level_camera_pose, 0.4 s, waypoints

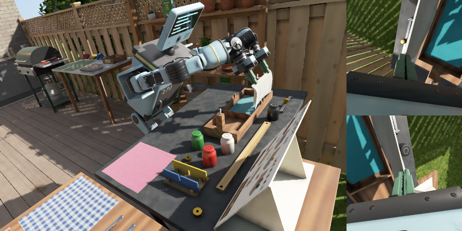R 338 422 1023, 41 85 -32, 67 -52 -53, 2. L 450 426 1158, 41 85 -32, -66 52 53, 2. Base. Camera 1425, -8 47 88, 99 17 0
R585606506541585468567448447002 L613607540541585468434552553002 B500500500

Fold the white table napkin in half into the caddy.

R590611501545582464564443449001 L618612536545582465436557551004
